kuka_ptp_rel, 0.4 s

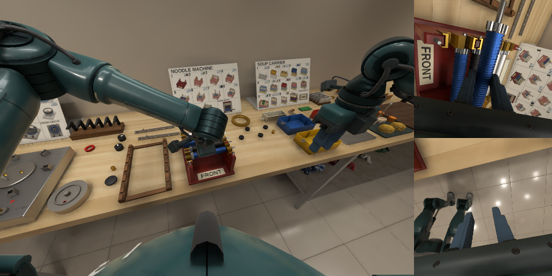R joints 90 69 -70 117 -80 108 34, 377 -309 225, -1 1 -100, 26 -97 -1, 32. L joints 111 11 -113 111 -113 83 29, 468 28 156, 60 17 -78, 75 20 63, 24. Torso joints 437. Base. Head 0 42. Camera 113 0 491, 74 0 -67, 0 -100 0

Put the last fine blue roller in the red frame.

R: PTP_REL {A1 0.05, A2 -0.10, A3 0.01, A4 -0.04, A5 0.02, A6 0.06, A7 0.06}
L: PTP_REL {A1 -1.63, A2 -13.88, A3 -1.20, A4 -3.78, A5 -4.96, A6 7.19, A7 9.88}
L: GRIP(0.4)
